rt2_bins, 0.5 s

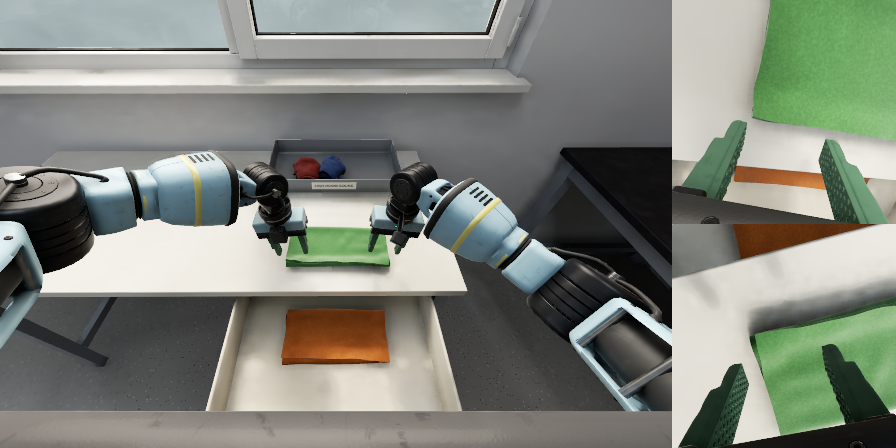R 566 -122 835, -1 14 -99, 1 99 14, 58. L 560 111 836, -2 -13 -99, -1 -99 13, 57. Base. Head 0 48. Camera 157 0 1377, 67 0 -74, 0 -100 0

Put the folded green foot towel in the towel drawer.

0 168 127 119 128 128 128 119 173 127 118 128 128 128 122 128 128 128 128 128
